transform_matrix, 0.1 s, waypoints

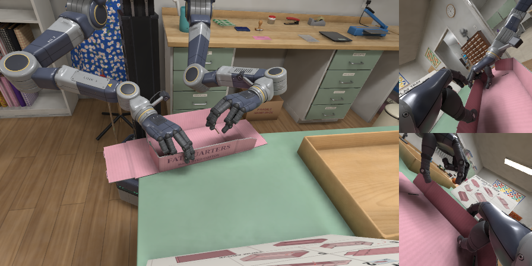R 601 -60 831, 52 22 -82, 76 33 57, 51, tips 14 19 123, 24 86 125, 6 83 125, -10 40 66, -22 39 60. L 585 60 898, 16 -59 -79, -21 77 -61, 64, tips 16 -3 123, 24 -83 125, 7 -83 125, -10 -40 66, -22 -39 59. Base. Camera 1032 -237 1310, -68 36 -64, 41 91 8
right matrix: -0.391 0.757 0.523 0.601 0.921 0.325 0.217 -0.060 -0.006 0.566 -0.824 0.831; gripper: 0.051; thumb: 0.014 0.019 0.123; index: 0.024 0.086 0.125; middle: 0.006 0.083 0.125; ring: -0.010 0.040 0.066; little: -0.022 0.039 0.060
left matrix: -0.964 -0.212 0.160 0.585 -0.265 0.765 -0.586 0.060 0.002 -0.608 -0.794 0.898; gripper: 0.064; thumb: 0.016 -0.003 0.123; index: 0.024 -0.083 0.125; middle: 0.007 -0.083 0.125; ring: -0.010 -0.040 0.066; little: -0.022 -0.039 0.059
base: 0.000 0.000 0.000

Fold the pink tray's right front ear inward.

right matrix: -0.392 0.762 0.516 0.603 0.920 0.326 0.218 -0.059 -0.002 0.560 -0.828 0.817; gripper: 0.059; thumb: 0.016 0.008 0.125; index: 0.024 0.083 0.125; ring: -0.010 0.040 0.067; little: -0.021 0.039 0.060
left matrix: -0.961 -0.210 0.180 0.604 -0.277 0.722 -0.634 0.080 0.003 -0.659 -0.752 0.908; gripper: 0.058; thumb: 0.015 -0.010 0.124; middle: 0.006 -0.082 0.125; ring: -0.010 -0.040 0.067; little: -0.021 -0.040 0.059
